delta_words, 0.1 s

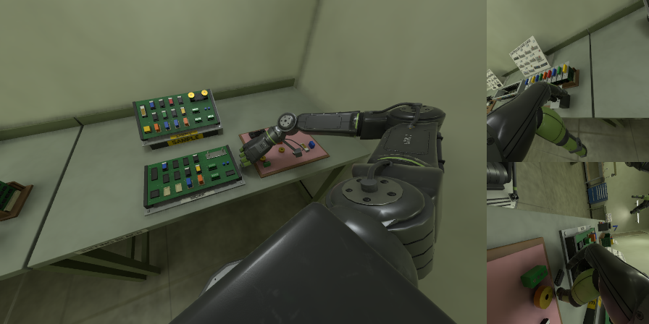R 14 515 430, -42 84 35, -66 -2 -75, 24, tips 14 20 125, 15 74 126, 7 43 74, -10 40 66, -21 39 59. L -553 262 33, 1 100 0, 74 -1 -67, 96, tips 15 12 123, 21 -106 124, 4 -106 125, -13 -107 122, -28 -104 102. Base. Head -36 51. Camera 524, 0 77 63, 100 0 0

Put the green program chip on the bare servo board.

R right 1 down 9 near 1 tipaway 0 close 7t501506500i500493500r500500500l501500500 L right 0 B500500500
